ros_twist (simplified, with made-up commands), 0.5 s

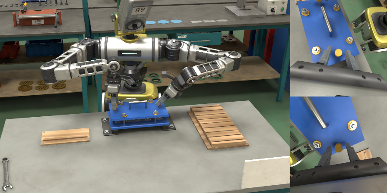R 306 -61 120, 0 0 -100, 100 -8 0, 44. L 267 154 122, -21 -60 -77, -94 33 0, 44. Base. Camera 1948 104 1002, -89 -1 -45, -2 100 1

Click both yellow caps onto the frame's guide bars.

right_twist: {linear: {x: 0.008, y: -0.067, z: 0.058}, angular: {x: 0.00, y: 0.00, z: -0.11}}
right_gripper: {position: 0.044}
left_twist: {linear: {x: 0.028, y: 0.069, z: 0.057}, angular: {x: 0.46, y: 0.06, z: 0.34}}
left_gripper: {position: 0.044}
cmd_vel: {linear: {x: 0.000, y: 0.000}, angular: {z: 0.000}}
